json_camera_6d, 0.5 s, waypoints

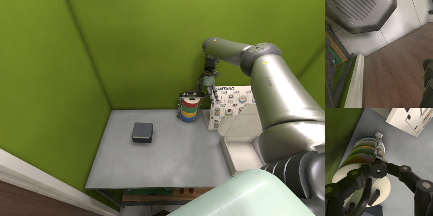R 259 -91 849, 0 70 72, 58 58 -57, 19, tips 0 -20 144, 23 97 134, 0 17 145, -23 98 133. L -225 588 519, 9 82 56, -52 52 -68, 126, tips 0 76 145, 23 -74 147, 0 -74 147, -23 -74 147. Base. Head -24 46. Camera 1597, 0 -70 -72
{"right": {"position": [0.259, -0.091, 0.849], "rotation": [0.813, -0.420, 0.403, 0.582, 0.581, -0.568], "gripper": 0.019, "thumb": [0.000, -0.020, 0.144], "index": [0.023, 0.097, 0.134], "middle": [0.000, 0.017, 0.145], "ring": [-0.023, 0.098, 0.133]}, "left": {"position": [-0.225, 0.588, 0.519], "rotation": [0.850, 0.229, -0.474, -0.518, 0.524, -0.676], "gripper": 0.126, "thumb": [0.000, 0.076, 0.145], "index": [0.023, -0.074, 0.147], "middle": [0.000, -0.074, 0.147], "ring": [-0.023, -0.074, 0.147]}, "base": [0.000, 0.000, 0.000], "head": [-0.422, 0.800]}

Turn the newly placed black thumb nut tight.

{"right": {"position": [0.259, -0.092, 0.849], "rotation": [0.951, -0.224, 0.215, 0.310, 0.679, -0.665], "gripper": 0.004, "thumb": [0.000, 0.001, 0.135], "index": [0.023, 0.084, 0.142], "middle": [0.000, -0.013, 0.130], "ring": [-0.023, 0.087, 0.141]}, "left": {"position": [-0.225, 0.588, 0.519], "rotation": [0.850, 0.229, -0.474, -0.518, 0.524, -0.676], "gripper": 0.126, "thumb": [0.000, 0.076, 0.145], "index": [0.023, -0.074, 0.147], "middle": [0.000, -0.074, 0.147], "ring": [-0.023, -0.074, 0.147]}, "base": [0.000, 0.000, 0.000], "head": [-0.420, 0.800]}
